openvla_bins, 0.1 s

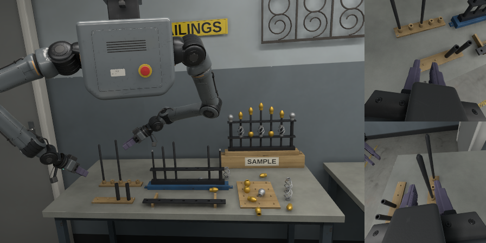R -313 135 1533, -81 59 4, -10 -20 97, 36. L -482 250 1340, 47 51 72, 80 9 -60, 22. Base. Camera 1468, -6 -97 -24

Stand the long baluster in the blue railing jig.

126 142 131 129 123 130 98 128 128 128 128 128 128 60 128 128 128
